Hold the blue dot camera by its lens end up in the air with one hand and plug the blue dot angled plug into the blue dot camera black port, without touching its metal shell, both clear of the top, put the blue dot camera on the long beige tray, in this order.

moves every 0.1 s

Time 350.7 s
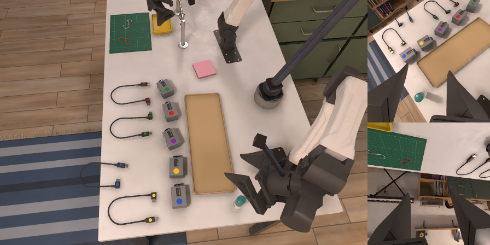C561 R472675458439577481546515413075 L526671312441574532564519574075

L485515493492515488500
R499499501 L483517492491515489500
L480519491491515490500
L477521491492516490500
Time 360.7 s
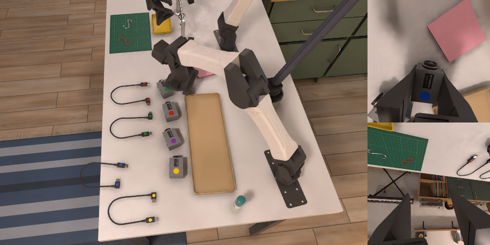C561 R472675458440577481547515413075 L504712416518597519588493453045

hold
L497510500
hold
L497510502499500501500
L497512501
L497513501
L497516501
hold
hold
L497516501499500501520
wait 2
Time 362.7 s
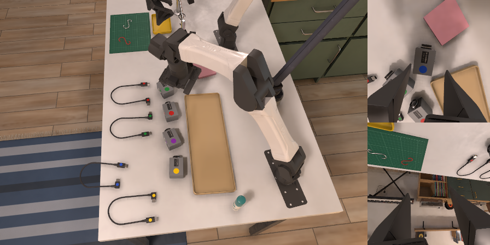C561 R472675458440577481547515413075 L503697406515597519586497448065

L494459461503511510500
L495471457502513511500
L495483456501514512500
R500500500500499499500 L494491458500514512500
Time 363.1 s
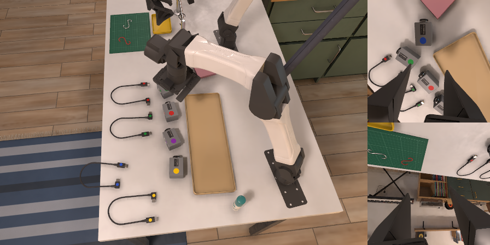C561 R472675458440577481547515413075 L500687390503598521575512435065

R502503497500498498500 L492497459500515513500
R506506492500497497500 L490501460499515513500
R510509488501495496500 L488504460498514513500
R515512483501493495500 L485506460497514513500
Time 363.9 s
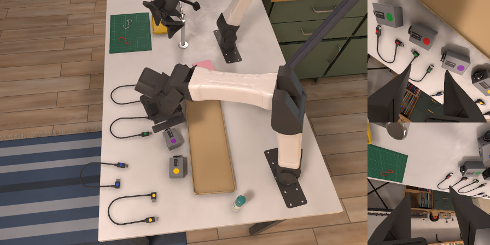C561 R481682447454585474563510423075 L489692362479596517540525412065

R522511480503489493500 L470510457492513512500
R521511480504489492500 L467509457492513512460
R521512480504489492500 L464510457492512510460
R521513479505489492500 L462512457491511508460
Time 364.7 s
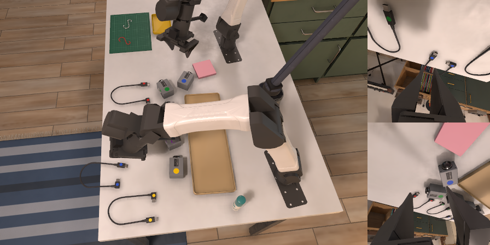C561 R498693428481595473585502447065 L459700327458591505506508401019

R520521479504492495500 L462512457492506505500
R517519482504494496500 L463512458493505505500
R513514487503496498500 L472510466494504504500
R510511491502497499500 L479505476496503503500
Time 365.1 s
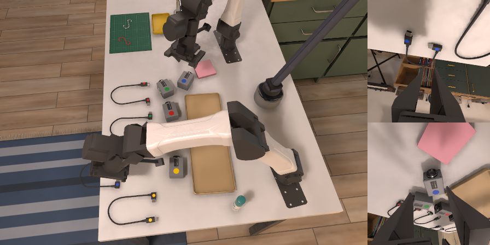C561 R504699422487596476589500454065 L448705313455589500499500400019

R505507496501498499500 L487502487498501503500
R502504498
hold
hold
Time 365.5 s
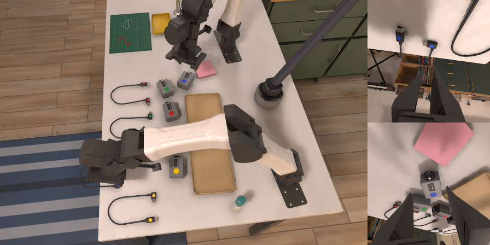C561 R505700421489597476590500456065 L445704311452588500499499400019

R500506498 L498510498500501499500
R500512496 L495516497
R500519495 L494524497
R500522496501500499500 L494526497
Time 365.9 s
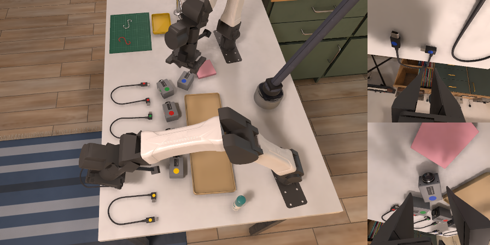C561 R505704419488596476590500456065 L444709310453588500498499400019

R500519498 L496521498
R500512499 L498514499
L499508498
R501503500
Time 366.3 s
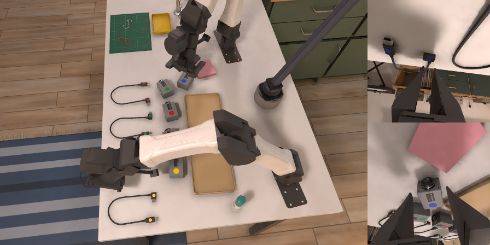C561 R505709419489597477590499456065 L443714310453588500498499400019

hold
hold
R500506500 L500507500
R500511500 L499510499
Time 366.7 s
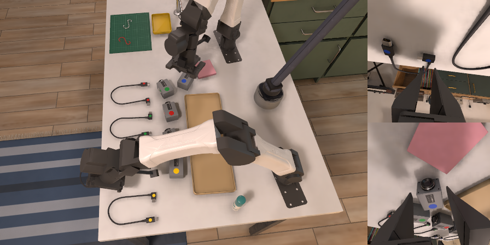C561 R505710418489597477590499456065 L443715310453588500498499400019

R501515500 L499512498
R501515500 L499512500
R500512500 L500510499
R500508500 L500508500
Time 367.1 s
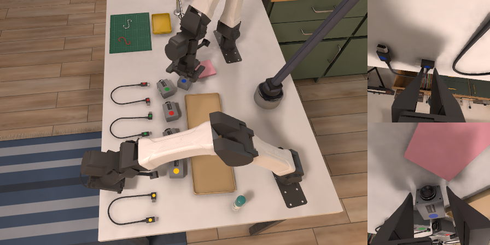C561 R505715418489597477590499456065 L442718310453588500498499400019

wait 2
R500502501
hold
R501502501500500500460 L501505500500500499481
R501501501500500500460
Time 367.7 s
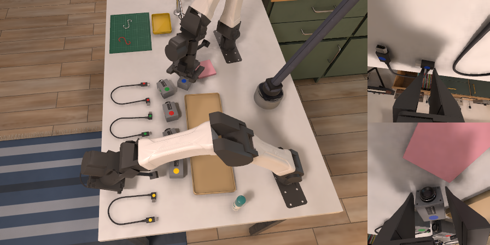C561 R505716418489597476590499455050 L442718310453588500498499400007

R501501500500499500460
R500501500501500501490
R500500501501500501490
R500493501500500500490
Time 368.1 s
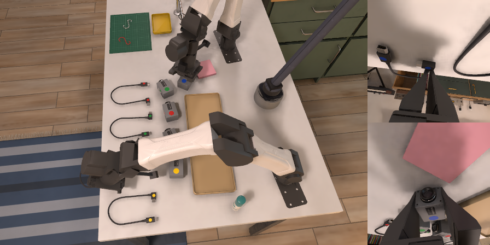C561 R505715418489597477590500456045 L442718310453588500498499400006

R501483501
R505464501499500501500
R507448501497500502500
R514441501494500502500
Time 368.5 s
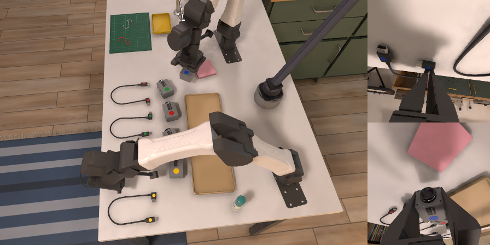C561 R508701420489596476590499456045 L442718310453588500498499400006

R522442502492500502500 L501503499
R530450499488501501500 L501497499
R534458494484502500500 L501488498500500500500
R532469485481502499500 L501470497501499503500
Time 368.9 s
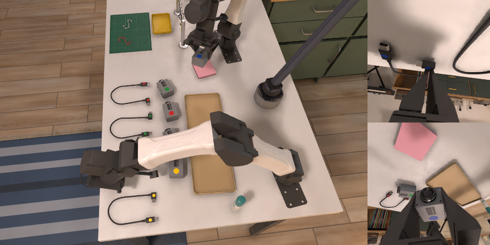C561 R520684419488591460589492455045 L442715310453588500498499400006

R527478478479502498500 L501451495503498506500
R523485473479502497500 L500437492504497510500
R521488470479502495500 L500432491505497513500
R518488467479501494500 L503433493505497514500
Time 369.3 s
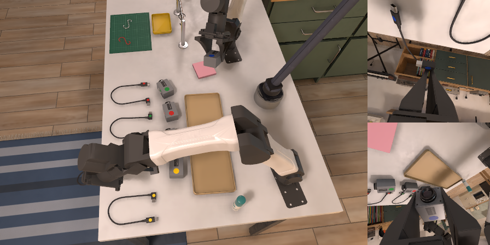C561 R529678409492578438587475457045 L443693307442581503501505400006

R516487466479500493500 L507437497506497514500
R516485466479500493500 L511442501506497514500
R516483467479500492500 L515444505505497515500
R517480468480499491500 L519446509505497515500
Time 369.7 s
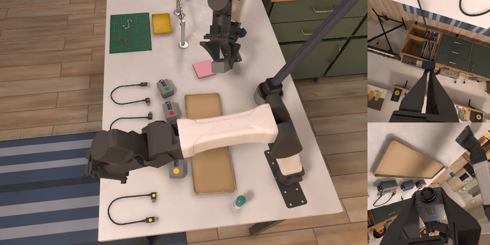C561 R534675398498562422583458464045 L446673307428569505504511401006

R516478468480498490500 L523446513505498514500
R516475470480497489500 L526449517505498514500
R515473472481497489500 L529451522505498514500
R515471474482496489500 L532457528505498513500
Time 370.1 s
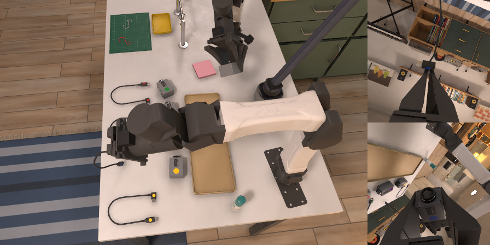C561 R540667387507542409576438478045 L455654314416553507504518402006

R516469476482495489500 L534460530505499513500
R515467479482494488500 L537465532506499513500
R515465482482493488500 L539469531506499512500
R514463484483492488500 L542474533507499511500
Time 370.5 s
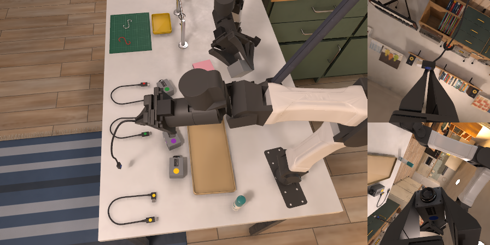C561 R547655378520516403563422500045 L471639328407536510500527404006

R514461487483492488500 L543478533508499511500
R512460489484491488500 L545483531509498511500
R511458491484489488500 L548486530510498511500
R509457494485488489500 L550490528511499510500
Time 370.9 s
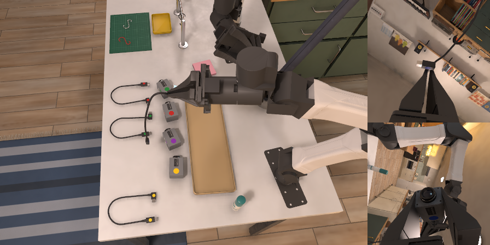C561 R551642373533494406546414522045 L489633340403520513496539408006

R507455496485488490500 L551493525513499510500
R503453498485487491500 L552498521515499509500
R500455500486485492500 L551501517517500509500
R494458501488484494500 L548504514518500508500
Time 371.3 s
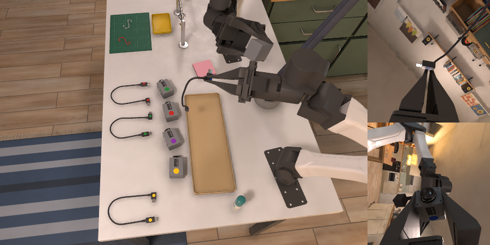C561 R551626372547473416528414543045 L510632349402505517489558419006

R490463502490484496500 L545506511519500507500
R489475502493488498500 L540508508518500505500
R492486501495492500500 L536506506518500504500
R495493501 L526500505514500503500
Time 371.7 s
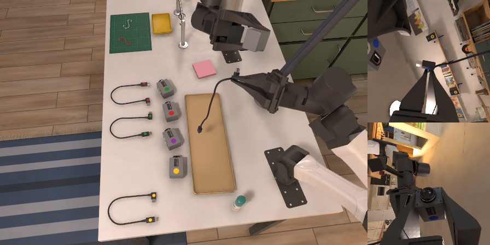C561 R548618372558466426518417552045 L526635353402495519484575436006

L514496504508500501500
hold
L501495501
hold
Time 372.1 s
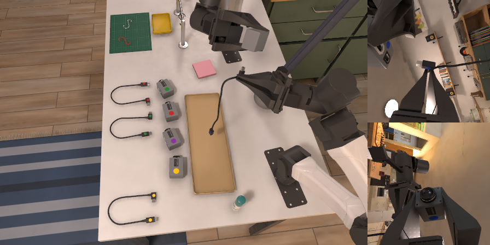C561 R548618372559466426518417552045 L528635354402496519485577438006

hold
hold
hold
hold
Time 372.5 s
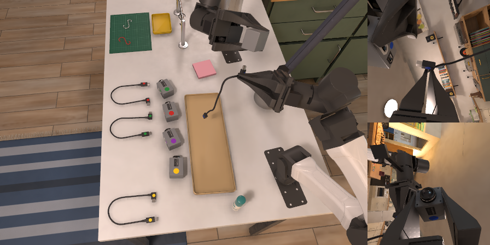C561 R548618372559466426518417552045 L528635354402495520484577439006

hold
L500495498
hold
hold
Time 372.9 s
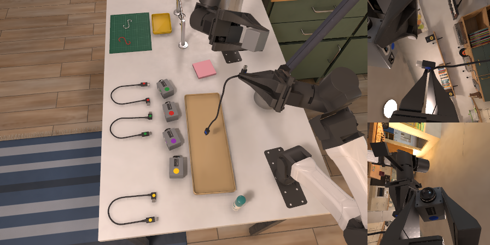C561 R548618372559466426518417552045 L528635354402495520484577439006

hold
hold
hold
hold
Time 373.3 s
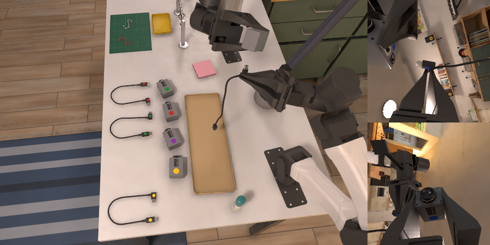C561 R548618372559466426518417552045 L528635354402495520484577439006

hold
hold
hold
hold
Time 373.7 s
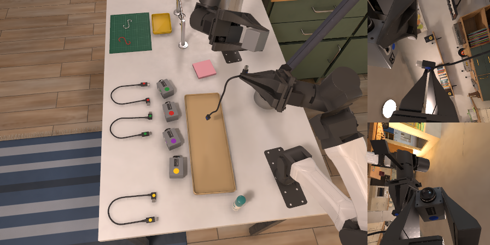C561 R548618372559466426518417552045 L528635354402495519485577438006

hold
hold
hold
hold
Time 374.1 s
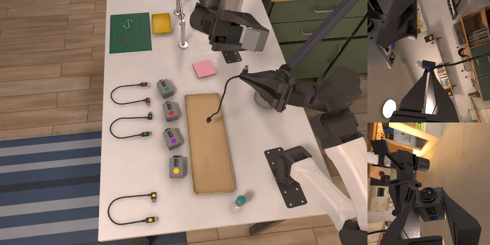C561 R548618372559466426518417552045 L528635354402495519485577438006

hold
hold
hold
hold
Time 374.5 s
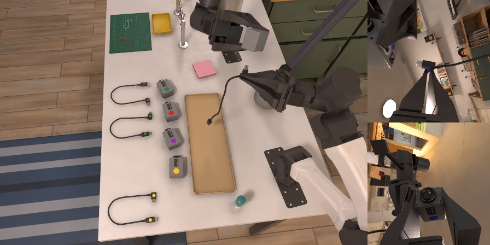C561 R548618372559466426518417552045 L528635354402495519485577438006

hold
hold
hold
hold
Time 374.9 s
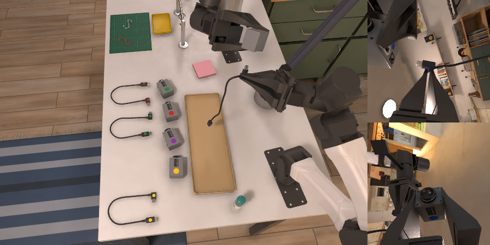C561 R548618372559466426518417552045 L528635354402495519485577438006

hold
hold
hold
hold
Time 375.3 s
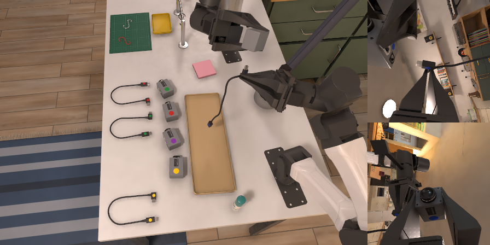C561 R548618372559466426518417552045 L528635354402495519485577438006

hold
hold
hold
hold
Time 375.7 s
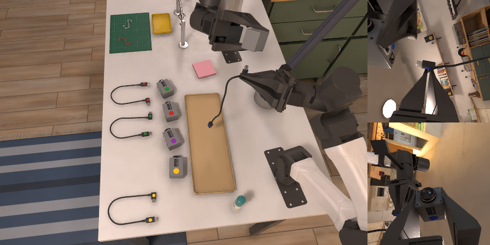C561 R548618372559466426518417552045 L528635354402495519485577438006

hold
hold
hold
hold
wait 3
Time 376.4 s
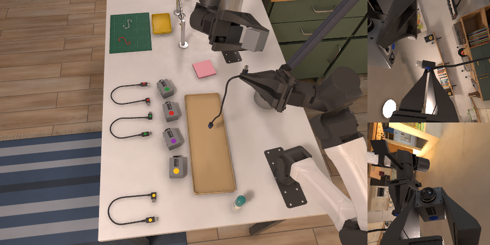C561 R548618372559466426518417552045 L528635354402495519485577438006

hold
hold
hold
L500493502502498503500
L501490504503497505500
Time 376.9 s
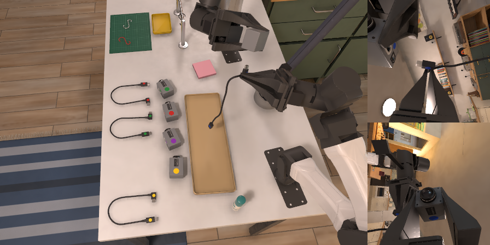C561 R548618372559466426518417552045 L528634354402493517484578439006

L502487508503497504500
L503486510501497503500
L503486511
L502487509499500502500
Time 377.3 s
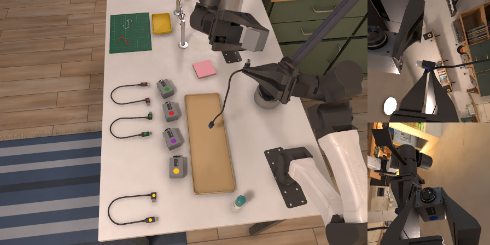C561 R548618372559466426518417552045 L529630358401491514484578440006

L502488506
L502489503
L501491502
hold
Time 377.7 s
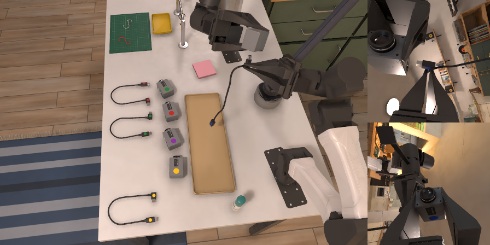C561 R548618372559466426518417552045 L530628359402491515484578439006

hold
hold
hold
hold
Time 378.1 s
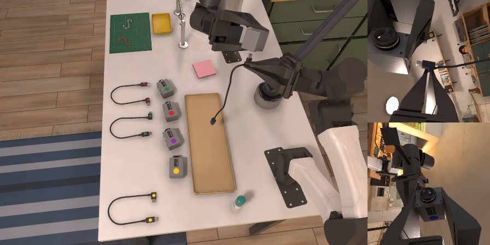C561 R548618372559466426518417552045 L530629359401491515484577438006

hold
hold
hold
hold
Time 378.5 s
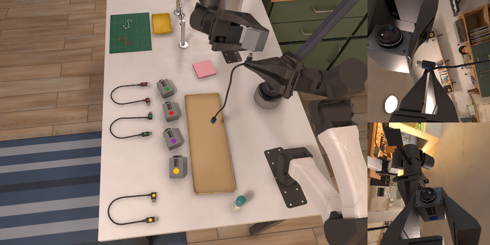C561 R548618372559466426518417552045 L530628359402490515483577439006

hold
hold
hold
L500494499
L500493498
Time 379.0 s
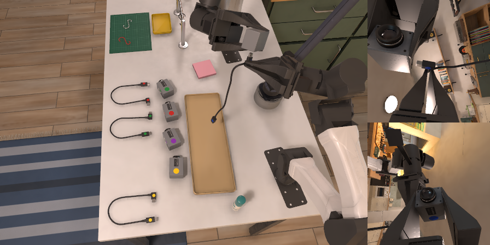C561 R548618372559466426518417552045 L529628359402490514483577439006

L500493499
L500493499
L500494499501500500500
L500495500
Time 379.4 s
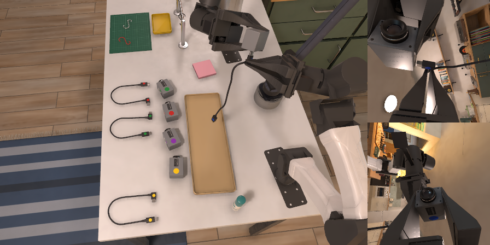C561 R548618372559466426518417552045 L529626358402490514483578440006

L500497501
hold
hold
hold
hold
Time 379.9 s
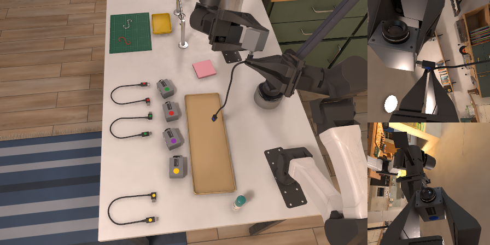C561 R548618372559466426518417552045 L529626359402490514483578439006

L500498501
L500497502
L499496501
hold
